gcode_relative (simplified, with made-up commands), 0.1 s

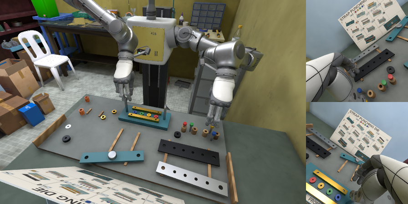R 619 68 141, 3 8 -100, 100 5 3, 23, tips 15 31 134, 25 70 135, 7 70 135, -11 44 71. L 638 408 133, -1 0 -100, -100 0 1, 57, tips 13 -16 134, 25 -91 135, 7 -88 135, -11 -44 70. Base. Camera 1085 298 517, -75 -20 -63, -27 96 2

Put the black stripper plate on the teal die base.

T1 G91 G1 X-6.2 Y-21.9 Z2.7 A1.5 B-0.2 C0.4 S23.6
T2 G91 G1 X18.5 Y-9.7 Z-12.8 A0.0 B0.0 C0.0 S64.7
